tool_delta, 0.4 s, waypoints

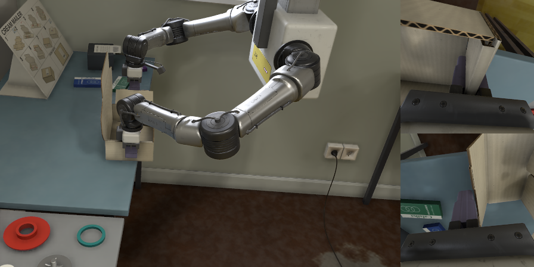R -167 890 1564, 0 100 1, 7 1 -100, 0. L -137 933 1215, 0 100 0, 7 0 -100, 9. Base. Camera 965, 5 57 82, 100 -10 0

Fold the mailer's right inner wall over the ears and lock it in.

R501547485500500500540 L501499500500500500499 B500500500
